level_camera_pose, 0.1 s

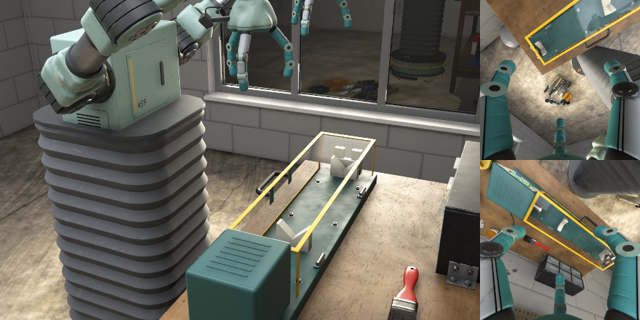R 23 301 1086, 4 100 -2, 34 1 94, 117, tips 0 -67 147, 57 33 147, -57 33 147. L 184 267 1422, 0 100 0, -44 0 -90, 142, tips 0 82 147, 71 -41 147, -71 -41 147. Camera 1650, -1 41 91, 100 2 0
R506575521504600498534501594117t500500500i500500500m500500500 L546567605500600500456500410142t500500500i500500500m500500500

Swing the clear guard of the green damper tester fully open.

R505585529512599494514505599101t500505500i491494500m509494500
